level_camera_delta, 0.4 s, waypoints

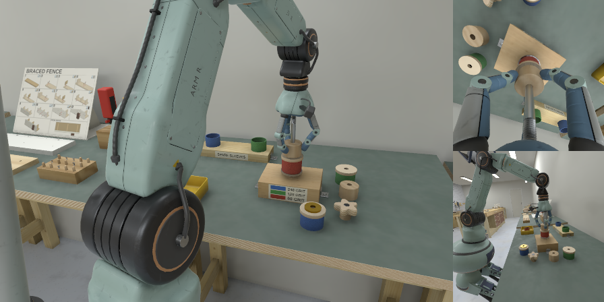R 162 318 760, 0 100 0, -94 0 35, 42, tips 0 -28 146, 27 15 146, -25 15 146. Base. Camera 458, -2 40 92, 100 5 0

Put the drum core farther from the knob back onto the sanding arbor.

R500500500500500500509t500494500i505503500m495503500 B500500500
